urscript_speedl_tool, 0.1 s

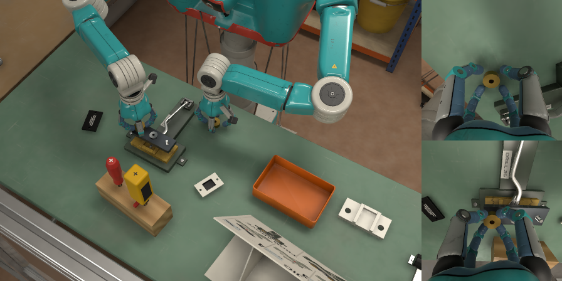R -208 1050 726, 0 100 0, 27 0 -96, 23, tips 0 -18 123, 19 0 122, 0 19 122, -18 0 122. L -5 1111 779, 0 100 -1, -21 -1 -98, 42, tips 0 28 123, 28 0 123, 0 -28 123, -28 0 123. Base. Camera 1130, -1 84 54, 100 2 0

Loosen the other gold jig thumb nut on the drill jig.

speedl(in_tool([-0.002, 0.002, -0.001, -0.02, 0.02, -2.23]), a=5) # right
rq_move(237) # right
set_thumb([0.000, -0.040, 0.030]) # right
set_index([0.050, 0.000, 0.040]) # right
set_middle([0.000, 0.060, 0.040]) # right
set_ring([-0.050, 0.000, 0.040]) # right
speedl(in_tool([0.000, 0.000, 0.000, 0.00, 0.00, 0.00]), a=5) # left
rq_move(169) # left
set_thumb([0.000, 0.000, 0.000]) # left
set_index([0.000, 0.000, 0.000]) # left
set_middle([0.000, 0.000, 0.000]) # left
set_ring([0.000, 0.000, 0.000]) # left
set_base([0.000, 0.000, 0.00])
